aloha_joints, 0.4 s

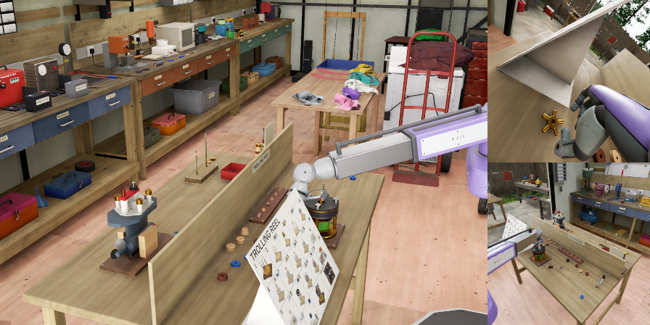R joints -29 77 242 33 -56 -63, 674 455 40, 0 -1 -100, 21 98 -1, 17, tips 17 23 104, 17 73 105, 6 36 87, -8 31 78, -18 32 70. Torso joints 701. Base. Camera 296 1930 907, 32 -88 -36, -94 -34 0
[-0.508, 1.348, 0.242, 0.577, -0.977, -1.091, 0.18, 0.017, 0.023, 0.104, 0.017, 0.073, 0.105, 0.006, 0.036, 0.087, -0.008, 0.031, 0.078, -0.018, 0.032, 0.070, 0.701, 0.000, 0.000, 0.000]

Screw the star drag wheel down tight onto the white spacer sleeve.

[-0.510, 1.319, 0.242, 0.590, -0.940, -1.105, 0.18, 0.017, 0.023, 0.104, 0.017, 0.074, 0.105, 0.006, 0.036, 0.087, -0.008, 0.031, 0.077, -0.017, 0.033, 0.071, 0.701, 0.000, 0.000, 0.000]
